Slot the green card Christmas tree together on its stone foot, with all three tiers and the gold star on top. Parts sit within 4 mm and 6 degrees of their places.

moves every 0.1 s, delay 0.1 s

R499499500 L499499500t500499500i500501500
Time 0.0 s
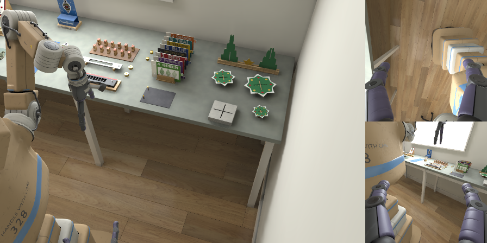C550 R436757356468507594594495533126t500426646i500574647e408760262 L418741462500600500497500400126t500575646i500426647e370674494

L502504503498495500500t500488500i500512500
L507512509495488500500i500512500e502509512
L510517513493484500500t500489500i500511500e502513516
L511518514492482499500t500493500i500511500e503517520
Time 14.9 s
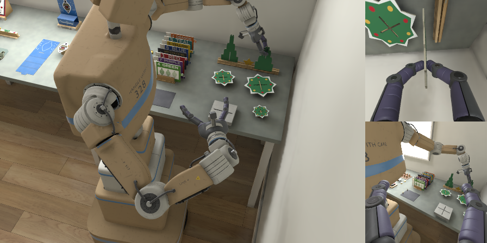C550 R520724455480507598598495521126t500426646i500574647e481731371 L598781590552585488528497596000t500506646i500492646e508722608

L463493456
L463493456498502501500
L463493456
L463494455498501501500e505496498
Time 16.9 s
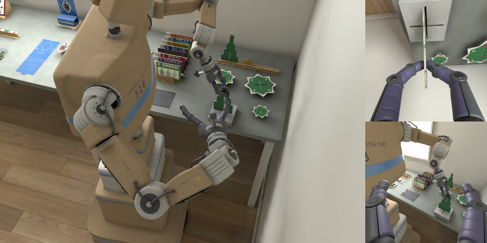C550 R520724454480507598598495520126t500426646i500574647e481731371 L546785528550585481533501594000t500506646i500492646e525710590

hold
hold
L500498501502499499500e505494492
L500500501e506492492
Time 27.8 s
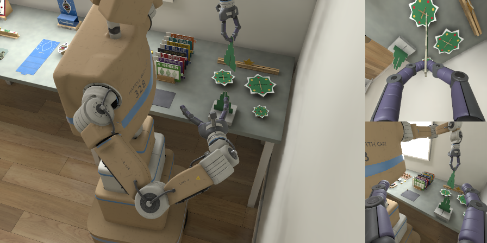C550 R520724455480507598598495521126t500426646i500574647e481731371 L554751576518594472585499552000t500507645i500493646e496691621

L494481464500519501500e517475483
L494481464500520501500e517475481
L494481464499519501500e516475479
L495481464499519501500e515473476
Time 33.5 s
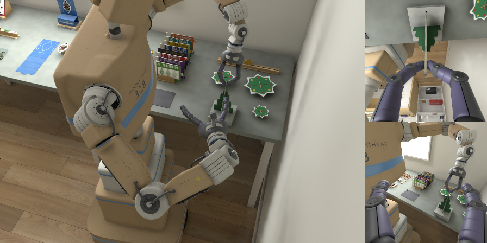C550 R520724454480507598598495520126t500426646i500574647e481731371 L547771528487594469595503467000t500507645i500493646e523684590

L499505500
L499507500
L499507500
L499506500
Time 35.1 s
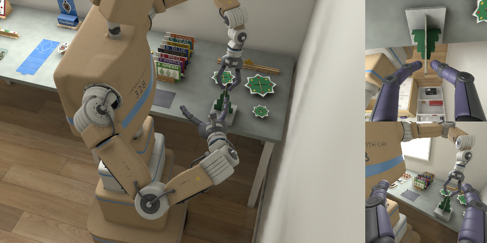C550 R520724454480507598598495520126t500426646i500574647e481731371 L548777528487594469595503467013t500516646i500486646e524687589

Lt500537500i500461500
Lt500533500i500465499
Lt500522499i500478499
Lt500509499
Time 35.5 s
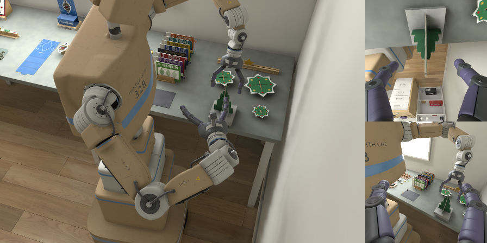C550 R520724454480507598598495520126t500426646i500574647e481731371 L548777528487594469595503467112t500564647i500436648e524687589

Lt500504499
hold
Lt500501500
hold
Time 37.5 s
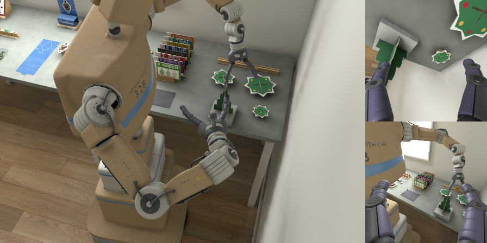C550 R520724455480507598598495520126t500426646i500574647e481731371 L567786549520590462592497540126t500575646i500426647e514698607

L514513517498482498500
L515512517498482498500
L515512517498482498500
L514513517497482498500
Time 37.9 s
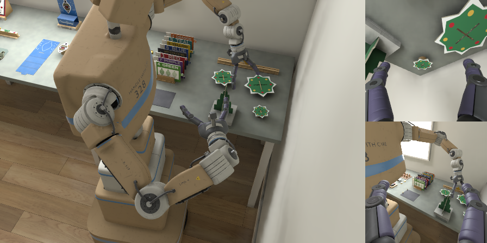C550 R520724455480507598598495520126t500426646i500574647e481731371 L574792556532588465578497563126t500575646i500426647e512702609

L514513517497481498500
L515512516498481498500
L515512515498482497500
L515513516498482497500
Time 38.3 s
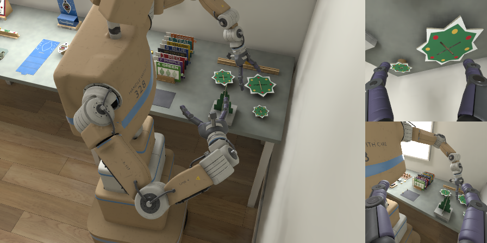C550 R520724455480507598598495520126t500426646i500574647e481731371 L581798564542586472558498582126t500575646i500426647e511707609

L513511515498484498500
L511509513498486498500
L507506509499490499500
L503502504
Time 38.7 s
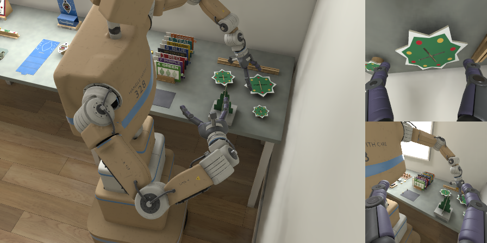C550 R520724455480507598598495520126t500426646i500574647e481731371 L587804571550584480537500593126t500575646i500426647e512712608

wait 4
L499498499
hold
hold
L499498499
hold
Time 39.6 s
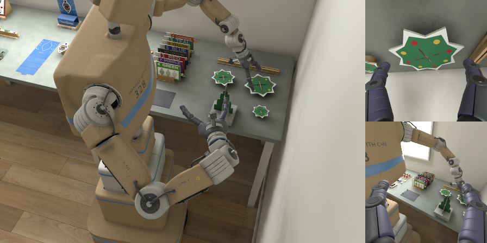C550 R520724455480507598598495520126t500426646i500574647e481731371 L588805572551584482533500594126t500575646i500426647e512712607

hold
L504506498500499499500
L508514496
L510516495
L509514496
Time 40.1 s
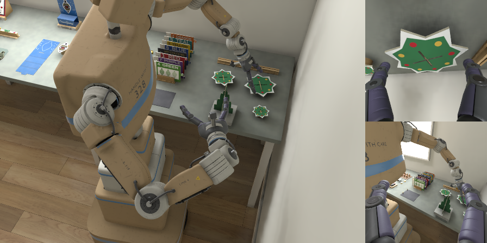C550 R520724455480507598598495520126t500426646i500574647e481731371 L591809571552584482532500595126t500575646i500426647e514715604

L506511497
L504508498e507505487
hold
hold
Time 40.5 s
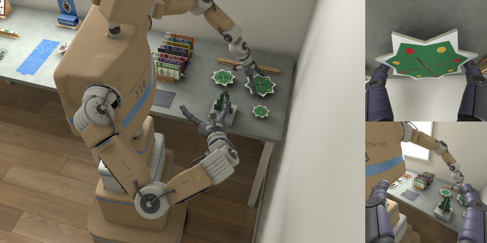C550 R520724455480507598598495520126t500426646i500574647e481731371 L594814570552584482532500595126t500575646i500426647e517719599

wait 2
Lt500494500i500506500
Lt500488500i500512500
Lt500489500i500511500
Lt500494500i500501500
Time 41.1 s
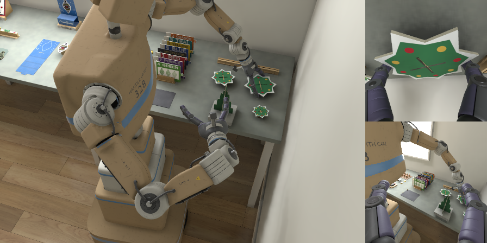C550 R520724455480507598598495520126t500426646i500574647e481731371 L594814570552584482532500595120t500569646i500432647e517718598

Lt500496503i500510504
Lt500490504i500522505
Lt500485504i500531505
Lt500483503i500528503
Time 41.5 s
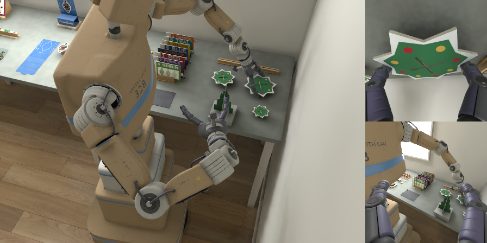C550 R520724455480507598598495520126t500426646i500574647e481731371 L594814570552584482532500595117t500568647i500433647e517718598

L499499500t500481503i500528503
hold
hold
L499488500
L498477499
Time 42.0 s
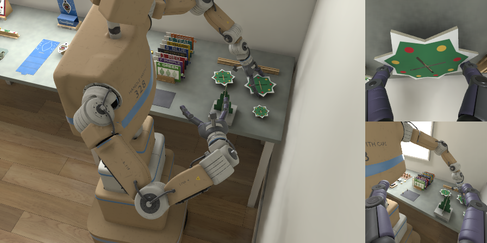C550 R520724455480507598598495520126t500426646i500574647e481731371 L594814570552584483532500595116t500567647i500435648e517718598

L492467493500502501500
L485461487500505501500
L479458482501506501500
L476456479501507502500
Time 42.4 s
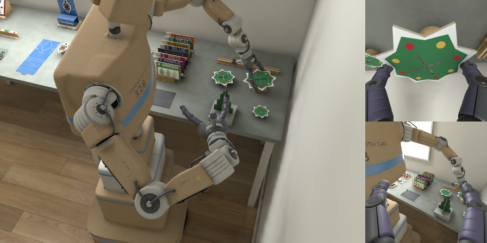C550 R520724455480507598598495521126t500426646i500574647e481731371 L590800566551584481536500593115t500567647i500435648e515711604

L475457478501508502500
L475456477501508503500
L474457476501508503500e499477503
Re502498500 L473460476501508503500e499477500
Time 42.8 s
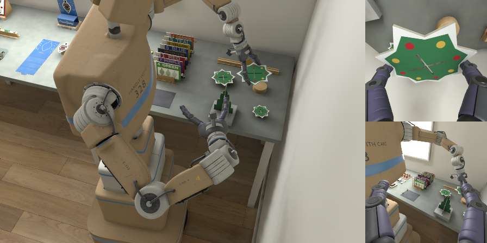C550 R520724455480507598598495521126t500426646i500574647e481731371 L580782557546586477546499589115t500567647i500435648e512701609

L469463473501508502500
L466469471501508502500
L463477468501508503500
L461485465501508503500
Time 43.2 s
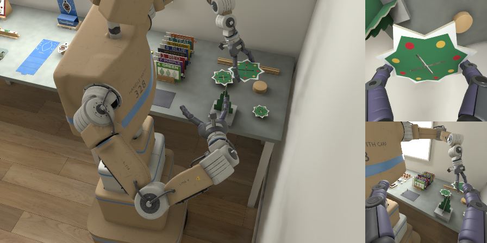C550 R520724455480507598598495521126t500426646i500574647e481731371 L567768546542587474556499583115t500567647i500435648e511693610

L462493466501507502500
L465498469501506502500
L470503474501505502500e514493482
L476506480500504502500
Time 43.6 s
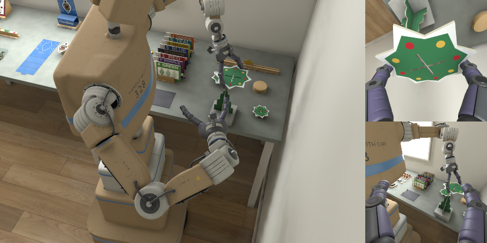C550 R520724455480507598598495521126t500426646i500574647e481731371 L552766532537589471563499577115t500567647i500435648e516690604

L485509488
L492510494
L496507498
hold
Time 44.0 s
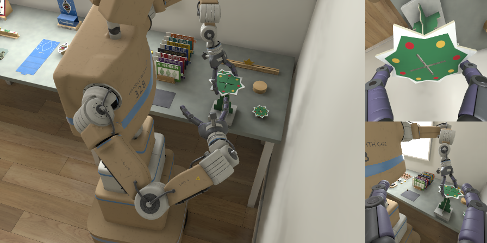C550 R520724454480507598598495521126t500426646i500574647e481731371 L547770527535589471565500576115t500567647i500435648e519690599

hold
hold
L500499501500501500500
hold
L500499501
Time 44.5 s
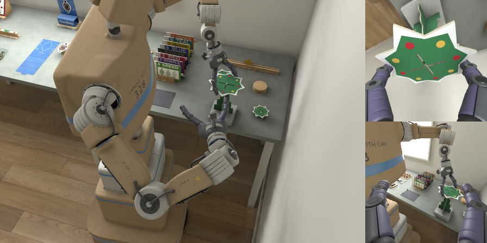C550 R520724454480507598598495520126t500426646i500574647e481731371 L547771528534589470566500575115t500567647i500435648e519691599

L499501501
L499502501
L499503500
hold
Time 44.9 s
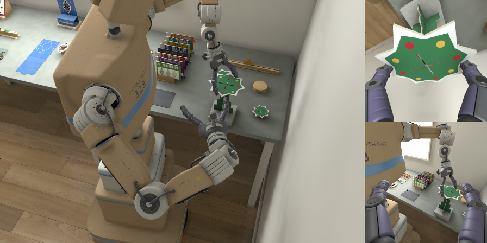C550 R520724454480507598598495520126t500426646i500574647e481731371 L547772528534589470566500575115t500567647i500435648e519692600

hold
hold
L499504500
L499511500
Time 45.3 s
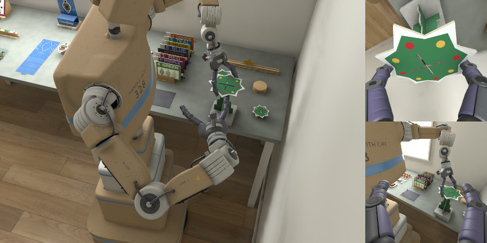C550 R520724454480507598598495520126t500426646i500574647e481731371 L547772528534589470566500575115t500567647i500435648e519692600

L499513500
L499512500
L498510501
L498507501
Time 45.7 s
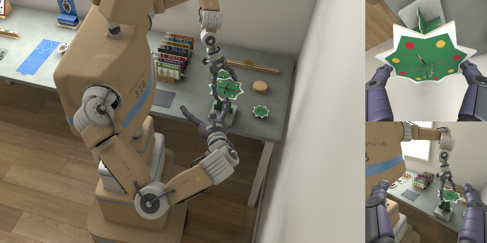C550 R520724454480507598598495520126t500426646i500574647e481731371 L547778528534589470566500575115t500567647i500435648e520696599

L499505500
L499503500
L499501500
hold
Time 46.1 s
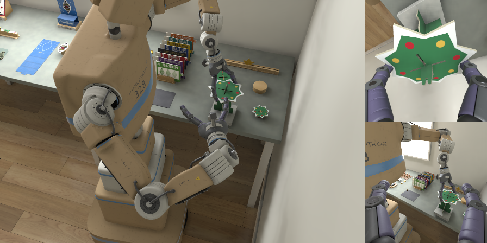C550 R520724454480507598598495520126t500426646i500574647e481731371 L547781528534589470566500575115t500567647i500435648e520698599

hold
L499506499503500502500
L499514499505500503500
L499523500
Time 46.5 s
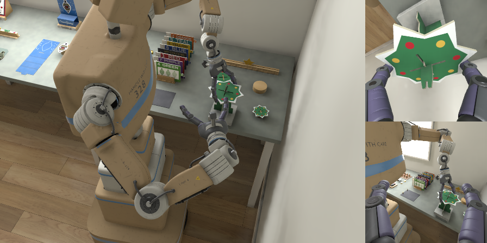C550 R520724455480507598598495520126t500426646i500574647e481731370 L547783528533590472566499575115t500567647i500435648e521698598

L499529500
L499531501
L498530501e500519496
L498525501e500514496
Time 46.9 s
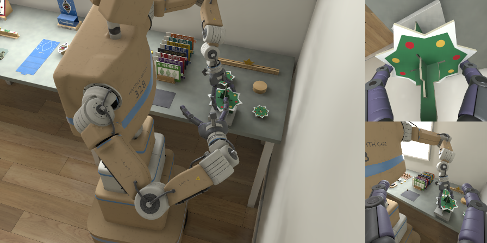C550 R520724454480507598598495520126t500426646i500574647e481731371 L547796528532591474566498575115t500567647i500435648e522706595

L499520500
L499513500
L499508500
L499504500
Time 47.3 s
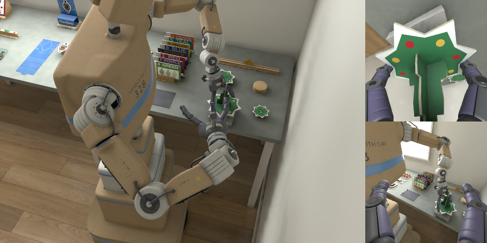C550 R520724454480507598598495520126t500426646i500574647e481731370 L547804528532591474566498575115t500567647i500435648e522711594

L499502500
hold
L499499500
hold
hold
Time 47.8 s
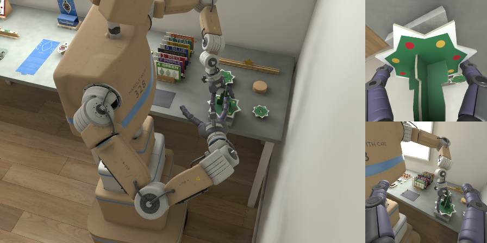C550 R520724454480507598598495520126t500426646i500574647e481731370 L547806528532591474566498575115t500567647i500435648e522712594

hold
hold
L499499501
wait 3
Lt500491502i500514503
Lt500499500i500500501
Lt500502500i500498500
L499500500t500504500i500497500
Lt500506500i500496500
L499499500t500506500i500494500
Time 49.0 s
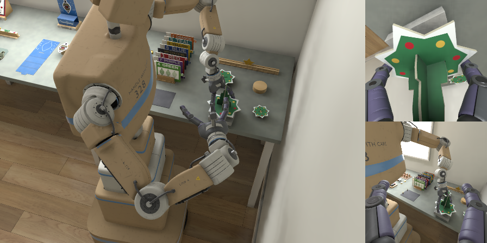C550 R520724454480507598598495520126t500426646i500574647e481731371 L547806528532591474566498575121t500570647i500432648e522712594

Lt500503499i500496499
hold
L499493500
L499483500
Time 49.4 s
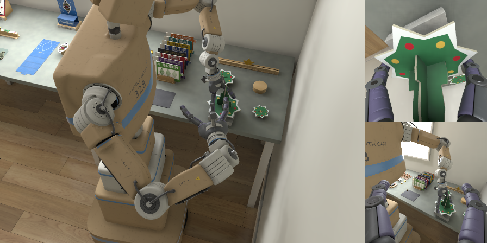C550 R520724454480507598598495520126t500426646i500574647e481731371 L547806528532591474566498575126t500575646i500427647e522713594

L499479509500501500500
L499483525499505500500
L499490540498508499500
L499496548498509499500
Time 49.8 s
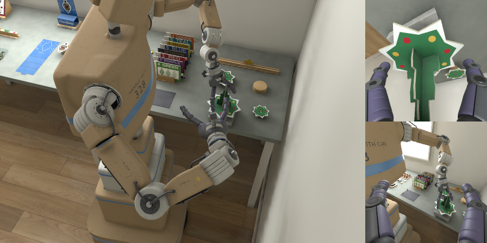C550 R520724454480507598598495521126t500426646i500574647e481731371 L547799533531591473568499573126t500575646i500426647e518708601

L499499553498510499500
L500499554498511499500
L500499553498511498500
L500499553498510498500
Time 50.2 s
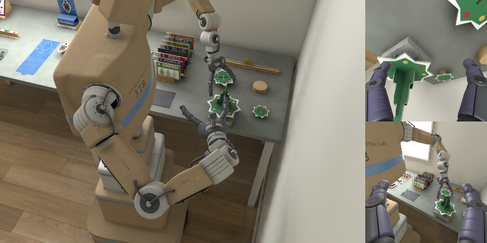C550 R520724455480507598598495520126t500426646i500574647e481731370 L547798554528590466578500563126t500575646i500426647e501706618

L499500552499510499500
L499499550499510499500
L500500544499509499500
L500503538499507499500
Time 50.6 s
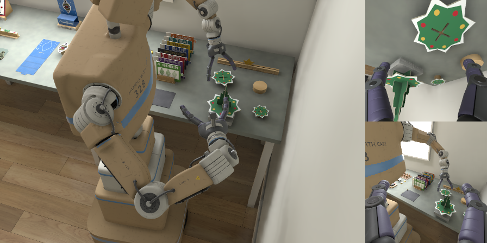C550 R520724455480507598598495520126t500426646i500574647e481730371 L547799574524588460586500552126t500575646i500426647e488705625

L501507526499504499500
L501512513500502500500
L501511503
hold
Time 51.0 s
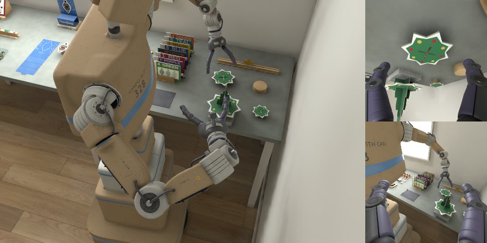C550 R520724455480507598598495520126t500426646i500574647e481730371 L547801588522587456590500544126t500575646i500426647e488705625

hold
L499498499
hold
L500503497t500487500i500512500e507499497
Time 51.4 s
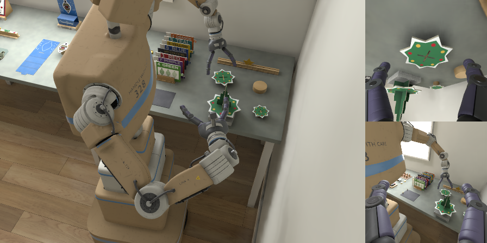C550 R520724455480507598598495520126t500426646i500574647e481730371 L548804588521588456590500544126t500575646i500426647e489706625

L502511493
L504515490t500489500i500510500
L503516490500499499500t500498501i500504501
L502513492t500502500i500502500
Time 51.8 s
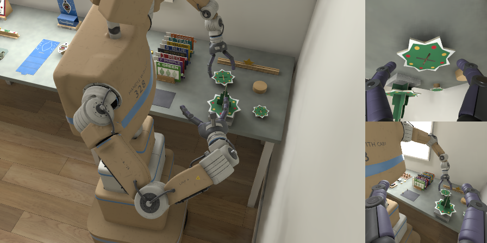C550 R520724455480507598598495520126t500426646i500574647e481731371 L549808586521588456590500544107t500562646i500438647e493707623

L501509494t500501500
L501505496t500498499
L500502497t500494501i500509501
Lt500499500i500499500
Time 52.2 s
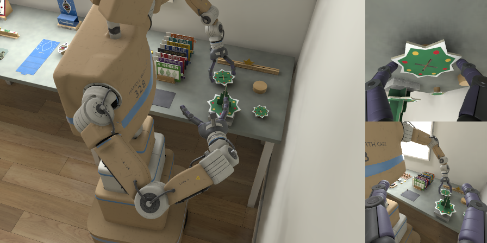C550 R520724455480507598598495520126t500426646i500574647e481731371 L550813584522587456590500544105t500562646i500440647e496710621

hold
hold
Li500498499
hold
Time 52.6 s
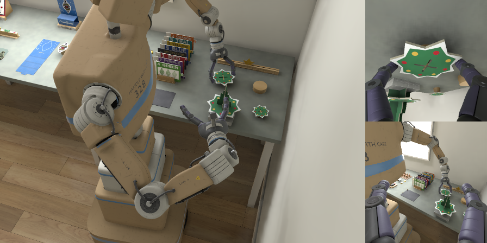C550 R520724455480507598598495520126t500426646i500574647e481731371 L550814583522587456590499544103t500561646i500441647e496710620

L499497499
hold
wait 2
Lt500487500i500512500
hold
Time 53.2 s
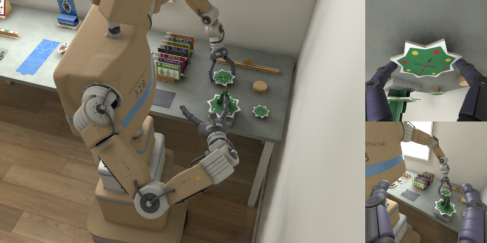C550 R520724455480507598598495520126t500426646i500574647e481731371 L550813583522587456590499544104t500561646i500440647e496710621

Li500512500
Lt500503500i500501500
Lt500503500i500507500
Lt500497501i500512501
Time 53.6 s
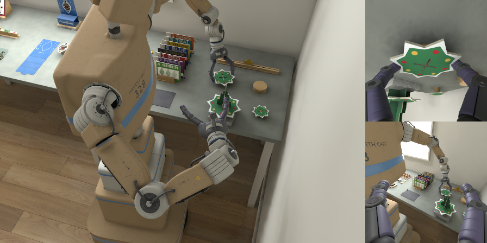C550 R520724455480507598598495521126t500426646i500574647e481731371 L550813583522587456590499544089t500554647i500448646e496710621

Lt500493501i500513501
Li500510500
Lt500487499i500514499
hold
hold
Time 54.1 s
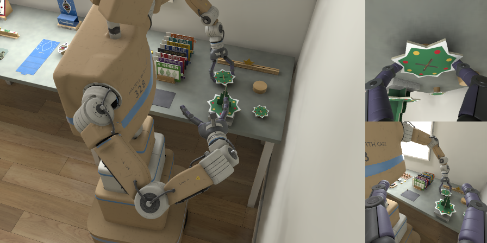C550 R520724455480507598598495520126t500426646i500574647e481731371 L550813583522587457590499544086t500554647i500451647e496710621

Lt500491500i500516499
hold
L499492499
L499482499
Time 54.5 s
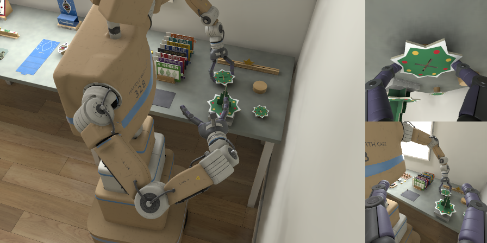C550 R520724455480507598598495521126t500426646i500574647e481731371 L550813583522587457590500544086t500553646i500450646e496710621

L499470494500502500500
L498461485500504500500
L498457477501506501500
L498455471501508501500
